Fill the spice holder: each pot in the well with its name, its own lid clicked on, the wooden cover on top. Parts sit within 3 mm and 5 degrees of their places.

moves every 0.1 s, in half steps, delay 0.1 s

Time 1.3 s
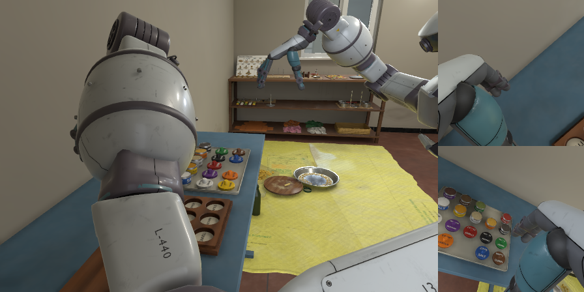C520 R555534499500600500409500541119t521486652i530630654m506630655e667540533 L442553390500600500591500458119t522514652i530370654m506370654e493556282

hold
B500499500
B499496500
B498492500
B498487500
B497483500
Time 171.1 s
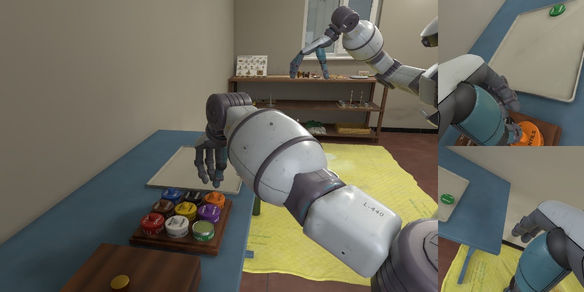C520 R601534565500600500409500541119t521486652i530630654m506630655e712540600 L494589432500600500555500416018t521461653i534423655m509422654e560566314

L513500618e450520595
L513500618e454518597
L511502619e457514599
L510500618
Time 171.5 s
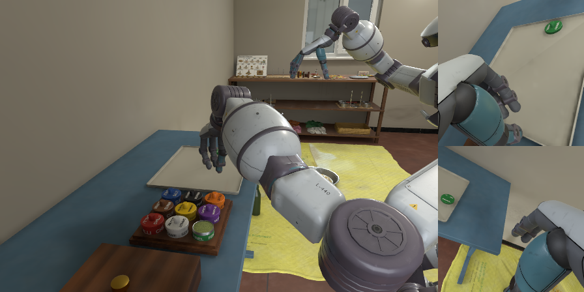C520 R601534565500600500409500541119t521486652i530630654m506630655e712540600 L496589456500600500555500416019t521462654i534423655m509422654e549569333

L512500617
L510500618
L511500619
L511500619e478498605
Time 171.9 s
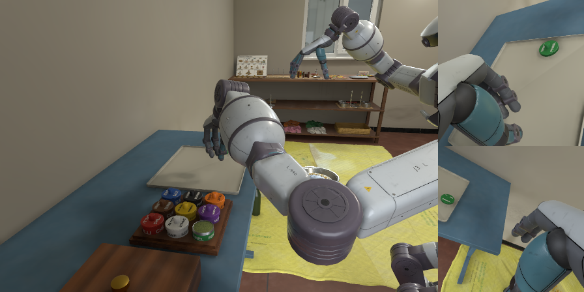C520 R601534565500600501409500541119t521486652i530630654m506630655e712540600 L498589480500600500555500416019t521462654i534423655m509422654e542572354

L513500618e482492605
L512500617
L512500617
L510506618
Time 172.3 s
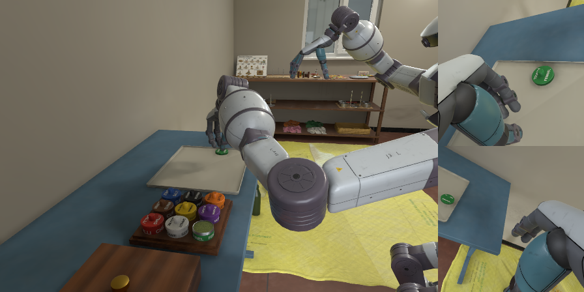C520 R601534565500600500409500541119t521486652i530630654m506630655e712540600 L500588504500600500555500416019t521462654i534423655m509422654e538571376

L510510618e502492606
L510522606e507496595
L509532590e511504579
L505540559e511514550
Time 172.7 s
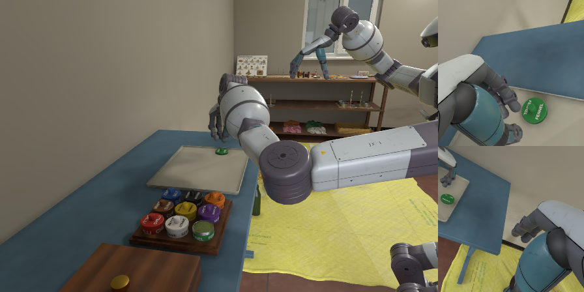C520 R601534565500600500409500541119t521486652i530630654m506630655e712540600 L502591528500600499555499416019t521462654i534423655m509422654e538569398

L502538529
L500526507
hold
hold
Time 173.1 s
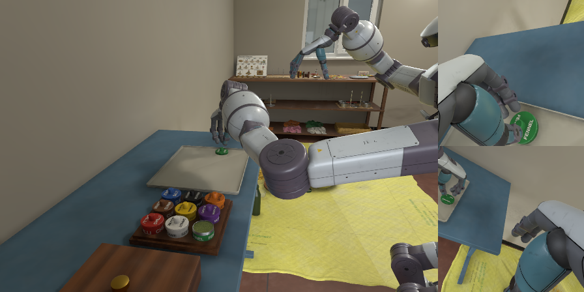C520 R601534565500600500409500541119t521486652i530630654m506630655e713540600 L503597536500600500555500416019t521462654i534423655m509422654e540572405

hold
L499516498
L497530499
L499536498
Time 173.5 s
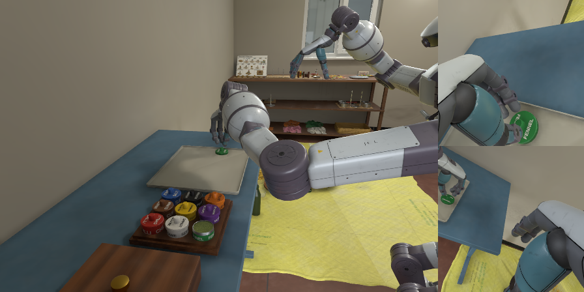C520 R601534565500600500409500541119t521486652i530630654m506630655e713540600 L503598536500600500555500416019t521462654i534423655m509422654e540573405

L500530500
L500518500
hold
hold
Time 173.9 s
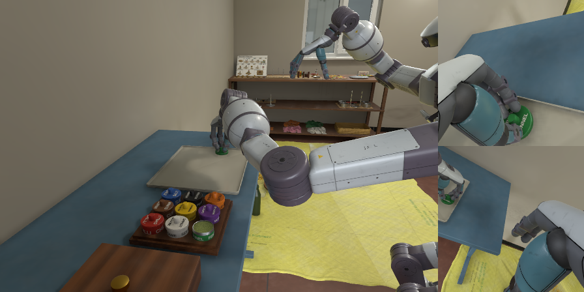C520 R601534565500600500409500541119t521486652i530630654m506630655e713540600 L502605536500600500555500416019t521462654i534423655m509422654e541576404

Lt500497500i500503500m500502500
Lt500494500i500506500m500505500
Lt500494500
Lt500494500i500506500m500505500
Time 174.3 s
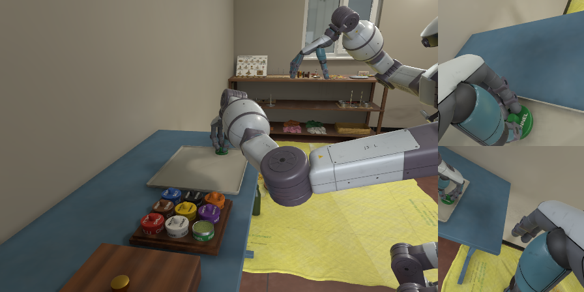C520 R601534565500600500409500541119t521486652i530630654m506630655e713540600 L502604536500600500555500416012t521459654i534426655m509425654e541576404

Lt500494500i500506500m500505500
Lt500500499i499501499m500505500
Li499500499m500502500
Lt501492497i499505498m500502498
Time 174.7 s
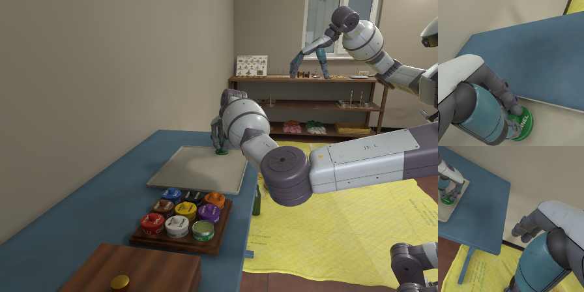C520 R601534565500600500409500541119t521486652i530630654m506630655e713540600 L502604536500600500555500416007t521457654i534429655m509430655e541576404

Lt502485496i499508498m500502498
hold
Lt502488497m499504498
hold
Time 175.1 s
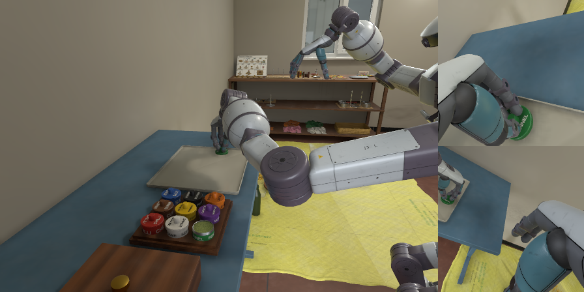C520 R601534565500600500409500541119t521486652i530630654m506630655e713540600 L502604536500600500555500416005t521455653i534430655m509429654e541576404

hold
L500482500
L501460497
L498434482t502488496i498508497m500505498e488464489
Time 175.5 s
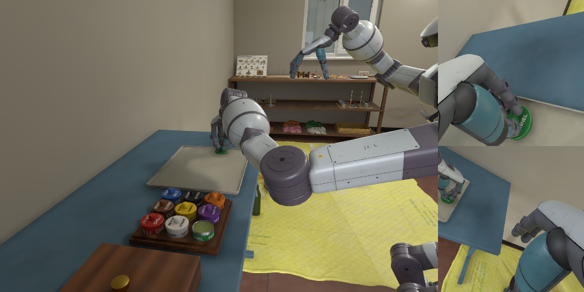C520 R601534565500600500409500541119t521486652i530630654m506630655e713540600 L502604536500600500555500416004t521454653i534430655m509430654e540576404

L495424460
L492428429t502487496
L491450406499502498500t502485496i498509497m500506498
L487470392
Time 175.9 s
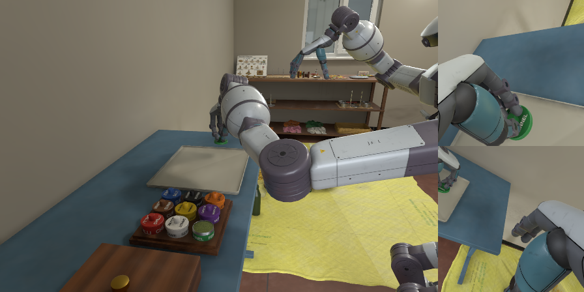C520 R601534565500600500409500541119t521486652i530630654m506630655e713540600 L502589526499600500555501416003t521454653i534430655m509430654e538570398

L486484387e495498398
L487494384e501500392
L488500386e507502393
L488502386
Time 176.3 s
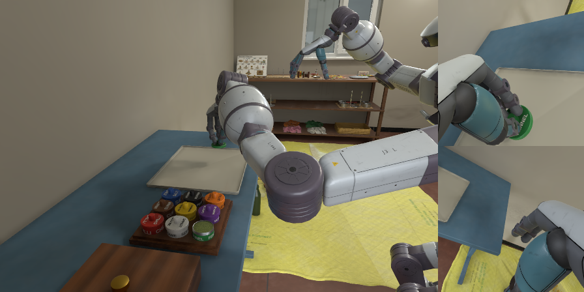C520 R601534565500600500409500541119t521486652i530630654m506630655e713540600 L499585506499600500554501416003t521454653i535430655m509430654e537569378

L488500386
L487502384
L487502384
L487500384e527492399
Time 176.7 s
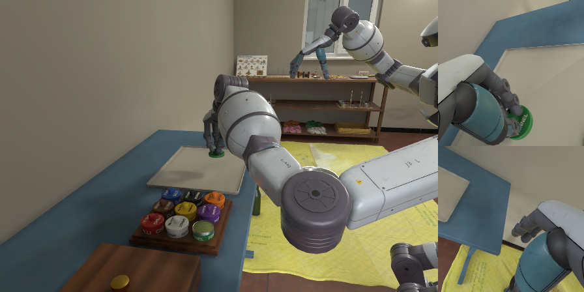C520 R601534565500600500409500541119t521486652i530630654m506630655e713540600 L497585483499600500554501416003t521454653i535430655m509430654e541570357

L488500386e531488398
L488500386e535488400
L488502386t502488496i498508497e539488406
L487500384t502490497m499505498
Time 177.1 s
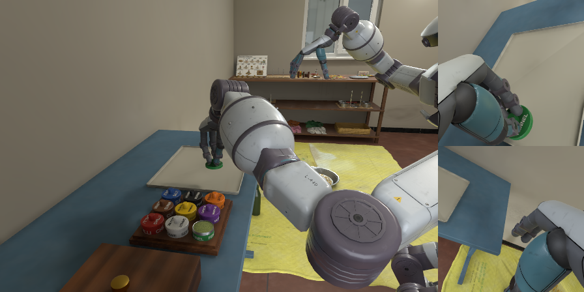C520 R601534565500600500409500541119t521486652i530630654m506630655e713540600 L495586457500600500554500416003t521454653i535430655m509430654e547569336

L488500386t502488496m499506497
L488500386t502490497i498507498m500504498
L488500386
L488500386e553472420
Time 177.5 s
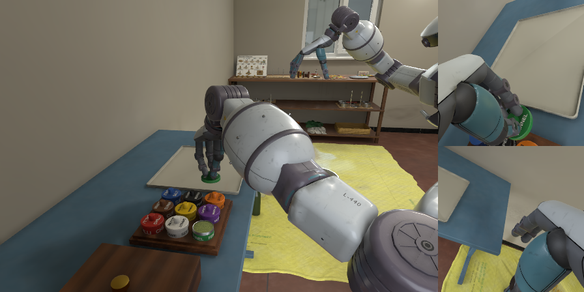C520 R601534565500600500409500541119t521486652i530630654m506630655e713540600 L492586434500600500554500416003t521454653i535431655m509430654e557566318

L488500386e553466425
L486498387
L487502389
L489506395
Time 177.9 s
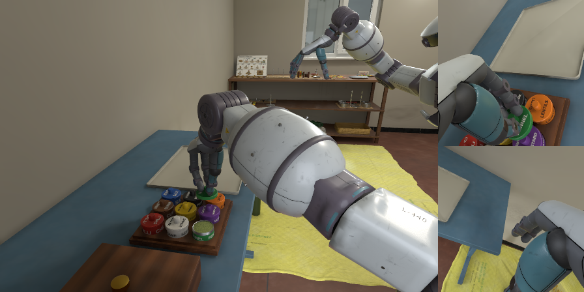C520 R601534565500600500409500541119t521486652i530630654m506630655e713540600 L490586410500600500554500416004t521454653i535431655m509430654e568560302

L489508407
L492512429
L495516456
L497512478
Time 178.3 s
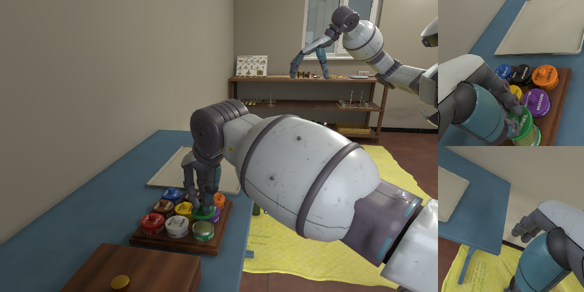C520 R601534565500600500409500541119t521486652i530630654m506630655e713540600 L489587394500600500554500416004t521454653i535431655m509430654e578555292

hold
hold
hold
hold
L500520500500496500500
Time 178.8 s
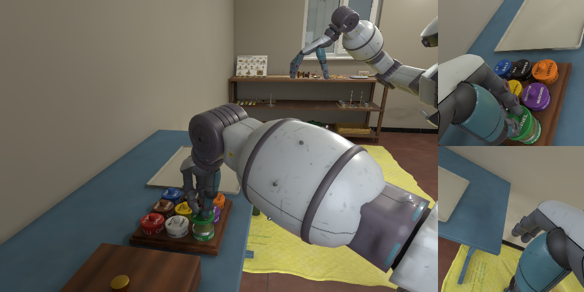C520 R601534565500600500409500541119t521486652i530630654m506630655e713540600 L488589392500600500554500416004t521454653i535431655m509430654e580554291

L501538502500490500500
L503546501500488500500t501489497m499505498
L502538499500490500500
L500532500500494500500
